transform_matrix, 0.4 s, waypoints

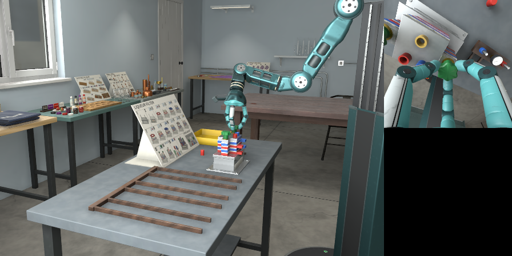R 479 -167 970, 0 0 -100, -61 -79 0, 29, tips 0 -23 154, 20 11 154, -19 11 154. Base. Camera 1077 1317 1316, -25 -94 -22, -97 26 1
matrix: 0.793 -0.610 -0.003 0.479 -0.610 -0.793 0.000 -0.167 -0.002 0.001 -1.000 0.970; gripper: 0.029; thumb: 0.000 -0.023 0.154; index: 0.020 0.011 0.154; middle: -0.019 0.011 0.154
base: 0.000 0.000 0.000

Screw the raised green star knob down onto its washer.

matrix: 0.793 -0.610 -0.005 0.478 -0.610 -0.793 0.001 -0.168 -0.004 0.002 -1.000 0.968; gripper: 0.012; thumb: 0.000 -0.001 0.140; index: -0.007 -0.005 0.134; middle: 0.007 -0.004 0.135
